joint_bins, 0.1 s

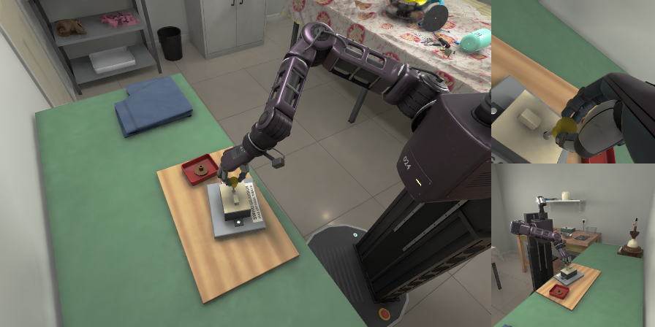R joints 108 32 -116 102 -117 56 -104, 564 -65 136, 1 0 -100, 99 12 1, 16, tips 13 24 104, 20 52 105, 5 54 105, -9 34 48, -18 34 43. Torso joints 646. Camera 588 368 738, -8 -63 -77, -100 9 3

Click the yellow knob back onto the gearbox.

128 128 128 128 128 128 128 3 128 128 128 128 128 128 128 128 128 128 128 128 128 128 128 128
